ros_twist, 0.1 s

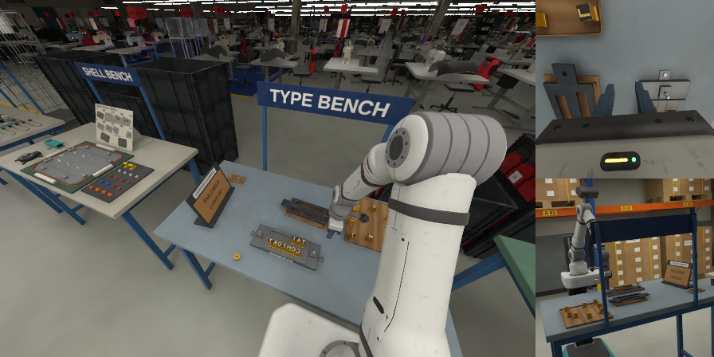R 481 104 82, 0 1 -100, -100 -8 0, 32. Base. Head 23 42. Camera 1 183 753, 68 29 -67, 39 -92 0

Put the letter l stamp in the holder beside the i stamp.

twist: {linear: {x: 0.119, y: -0.225, z: 0.000}, angular: {x: -0.05, y: -0.01, z: 0.08}}
gripper: {position: 0.032}
cmd_vel: {linear: {x: 0.000, y: 0.000}, angular: {z: 0.00}}
head: {pan: 0.00, tilt: 0.00}
